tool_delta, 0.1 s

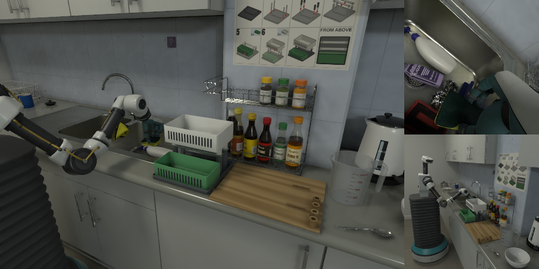R -243 480 1116, 1 100 -4, 45 3 89, 27, tips 15 21 124, 24 63 125, 7 64 125, -10 42 59, -21 41 53. Base. Camera 1376, 0 38 92, 100 1 0

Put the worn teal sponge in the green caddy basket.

R499500500500500500487t500506500i500498500m500498500r500499503l500499503
